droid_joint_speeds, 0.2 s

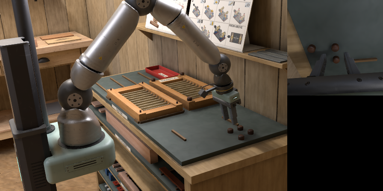R joints 16 35 2 104 4 30 -17, 580 -127 76, 20 0 -98, 0 100 0, 41. Torso joints 480. Base. Camera -213 -1183 640, 37 87 -33, 91 -41 -8

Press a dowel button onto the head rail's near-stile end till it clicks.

[0.01, 0.07, 0.01, 0.01, 0.00, -0.08, -0.01, 0.67, 0.000, 0.000, 0.000, 0.00]
